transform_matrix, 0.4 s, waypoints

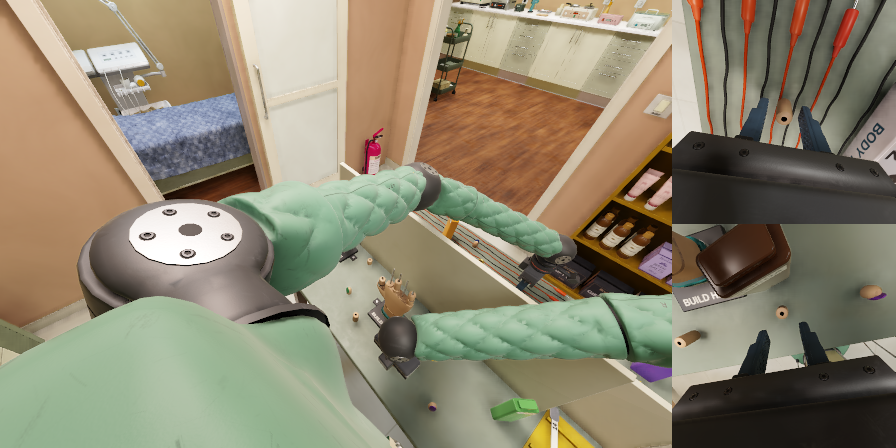R 377 160 894, 14 0 -99, 0 -100 0, 40. L 923 67 846, 0 0 -100, -100 0 0, 41. Base. Head 53 46. Camera 116 67 1676, 41 55 -73, 80 -60 -1
right matrix: 0.990 -0.005 0.141 0.377 -0.005 -1.000 0.002 0.160 0.141 -0.002 -0.990 0.894; gripper: 0.040
left matrix: 0.000 -1.000 0.002 0.923 -1.000 0.000 -0.002 0.067 0.002 -0.002 -1.000 0.846; gripper: 0.041
base: 0.000 0.000 0.000
head: 0.924 0.804

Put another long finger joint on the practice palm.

right matrix: 0.990 -0.006 0.140 0.377 -0.006 -1.000 -0.002 0.160 0.140 0.001 -0.990 0.894
left matrix: 0.002 -1.000 -0.002 0.923 -1.000 -0.002 0.005 0.067 -0.005 0.002 -1.000 0.846; gripper: 0.004
head: 0.923 0.802
